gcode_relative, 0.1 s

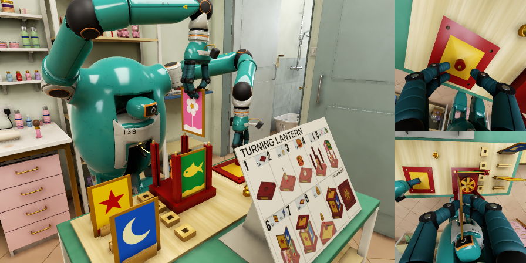R 420 59 343, 1 -8 -100, 5 -100 8, 0, tips 0 -7 145, 12 8 146, -12 7 147. L 414 281 93, 0 0 -100, 37 -93 0, 38, tips 0 28 145, 12 -27 147, -12 -27 146. Base. Camera 1000 -416 459, -74 61 -30, 64 77 -1

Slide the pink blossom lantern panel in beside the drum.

T1 G91 G1 X-0.1 Y1.6 Z-2.5 A0.1 B0.0 C-0.5 S0.0
T2 G91 G1 X0.0 Y0.0 Z0.0 A0.0 B0.0 C0.0 S37.8
